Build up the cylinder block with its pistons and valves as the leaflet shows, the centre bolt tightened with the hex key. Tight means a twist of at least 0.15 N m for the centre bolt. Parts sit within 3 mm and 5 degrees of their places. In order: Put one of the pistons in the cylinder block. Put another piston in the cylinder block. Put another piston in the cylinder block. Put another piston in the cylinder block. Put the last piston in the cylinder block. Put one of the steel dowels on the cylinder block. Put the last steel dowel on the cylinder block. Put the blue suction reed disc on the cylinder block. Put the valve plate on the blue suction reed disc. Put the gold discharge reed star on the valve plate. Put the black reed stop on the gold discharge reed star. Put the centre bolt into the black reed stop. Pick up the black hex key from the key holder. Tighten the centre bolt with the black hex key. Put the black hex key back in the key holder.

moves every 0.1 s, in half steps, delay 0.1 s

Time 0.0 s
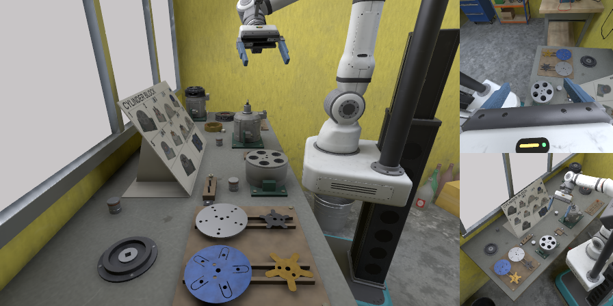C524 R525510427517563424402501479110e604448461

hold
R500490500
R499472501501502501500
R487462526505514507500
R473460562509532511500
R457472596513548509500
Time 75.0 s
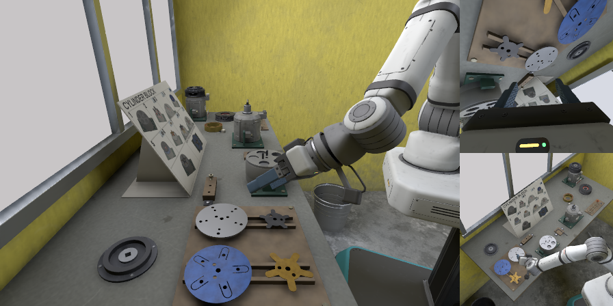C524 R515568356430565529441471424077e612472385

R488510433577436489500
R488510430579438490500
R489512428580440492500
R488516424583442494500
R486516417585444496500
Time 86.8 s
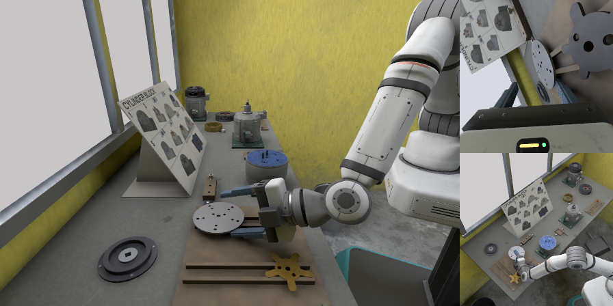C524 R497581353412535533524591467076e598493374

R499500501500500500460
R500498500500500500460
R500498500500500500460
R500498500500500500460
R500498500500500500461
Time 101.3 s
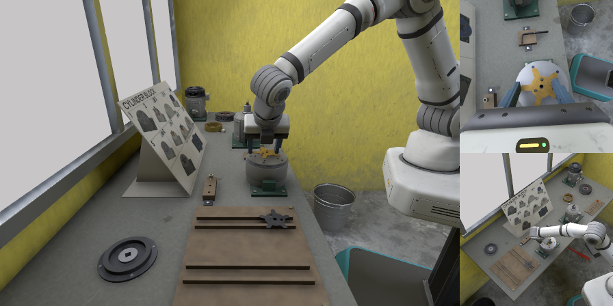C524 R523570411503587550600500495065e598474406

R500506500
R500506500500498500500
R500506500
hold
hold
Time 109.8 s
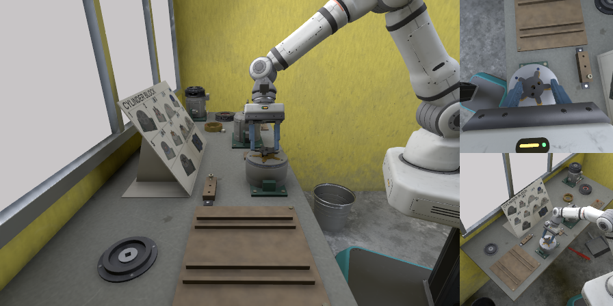C524 R523568408499587450400500502058e603468431

hold
R500498500
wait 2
R500500503500502500500
R500502506500506500500
R500504506
R500504503
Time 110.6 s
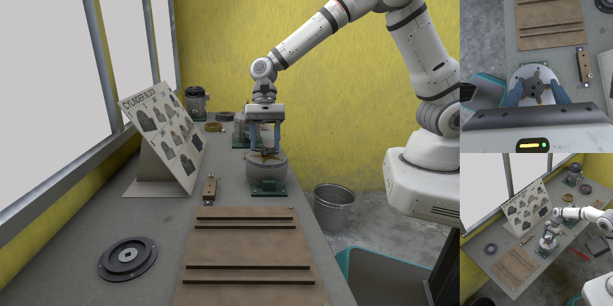C524 R524568408498587450400500504058e603467431

R500506500
R500506500
R500506500
R500508500
R500508500
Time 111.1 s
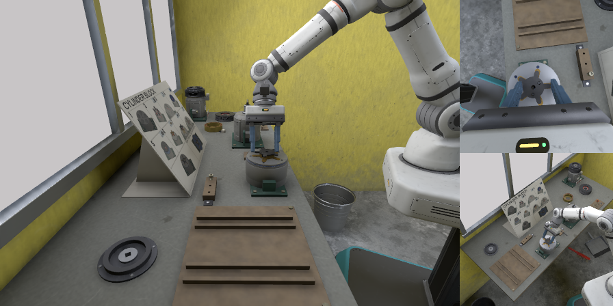C524 R524570408498587451400500505058e602468431

R500508500500498500500
R500506500
hold
hold
hold
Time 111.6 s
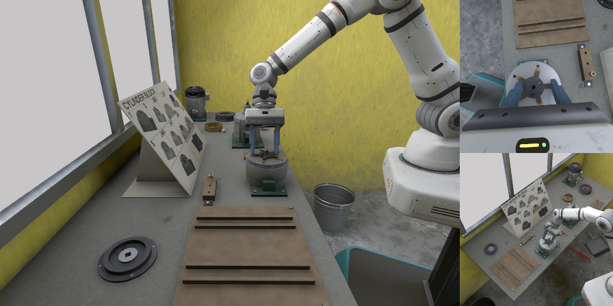C524 R523571408498587451400500504058e601469431

R500500500500500500510
R500500500500500500509
hold
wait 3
R500488500
R500470500
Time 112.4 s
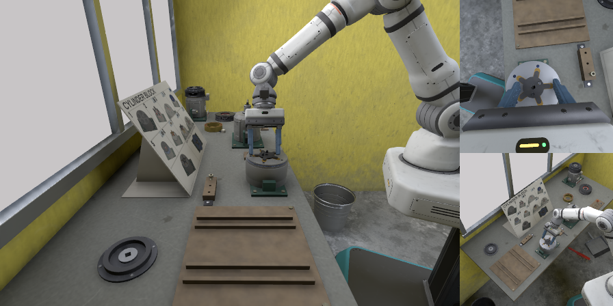C524 R523571408498587450400500504067e602468431

R484454499504502498500
R456450495513506498500
R420466490522516493500
R390494487536528487500
R373526488546540482460
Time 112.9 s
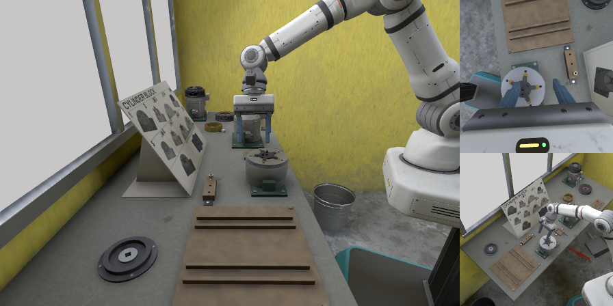C524 R512562407498592461401503511067e600469429

R371552488552550485460
R390568490546550491460
R419578494537540495463
R450572498524526500500
R479558500
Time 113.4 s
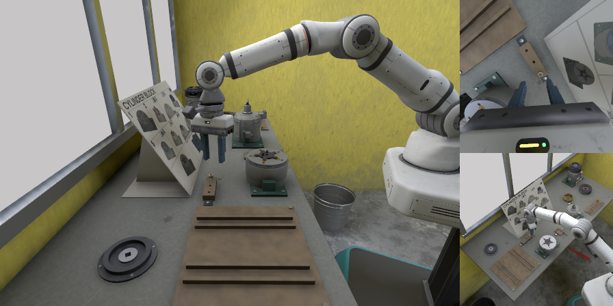C524 R486576405501600497413502549036e577496418

R494534500
R501516501500500500500
R500508500
hold
hold
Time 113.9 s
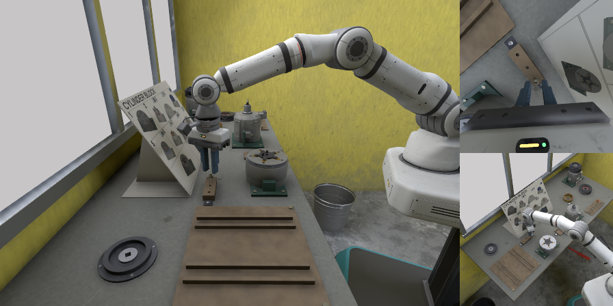C524 R484583405500600500414500551022e574502416

hold
R501504499
R503512497
R503516497
R501516499
R500510500
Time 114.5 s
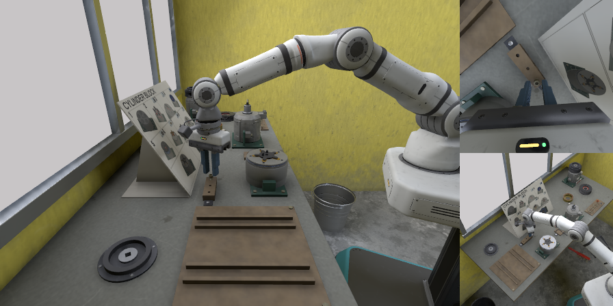C524 R484585405500600500414500551022e573503416

hold
hold
R500498500500500503487
hold
R501500499500500500500
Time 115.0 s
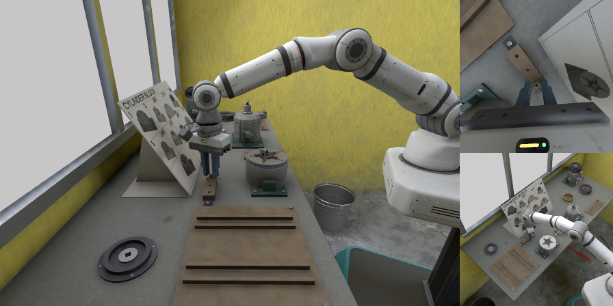C524 R484587405499600500414499551022e574502416

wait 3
R500500500500500500497
hold
hold
R500488500
R503474500
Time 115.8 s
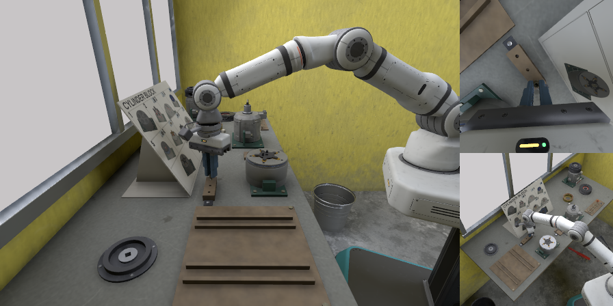C524 R484586405500600500414500551011e573502416

R511452502
R527440503500500503500
R550424507499500504500
R573416509499500504500
R591418512499500504500
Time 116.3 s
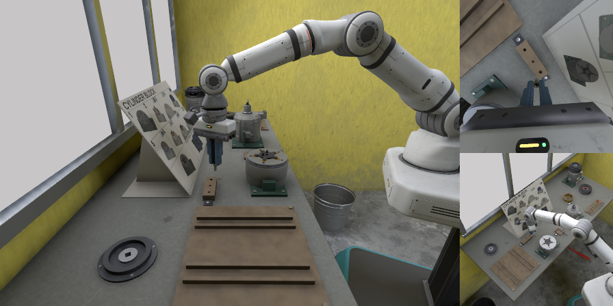C524 R491572406498600500414498551011e584486417

R601428513
R610444513
R611462514
R598496513501500496500
R577524510501500490500
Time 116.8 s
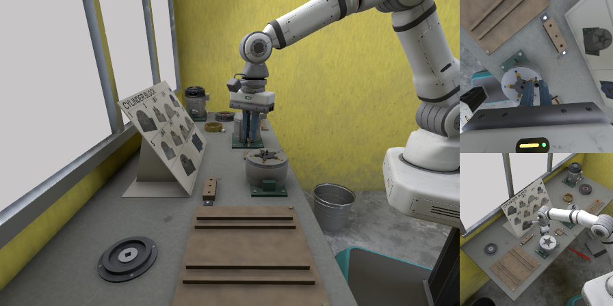C524 R518558409496600499414497551011e608465420

R541538505
R514534502
R501520501
R500510500
hold
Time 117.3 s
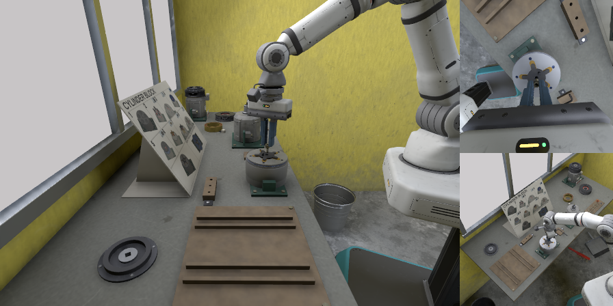C524 R525565410500600500414500551011e608464420

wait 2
R500500500
R501504499
R501506496
R500508497
R500508500
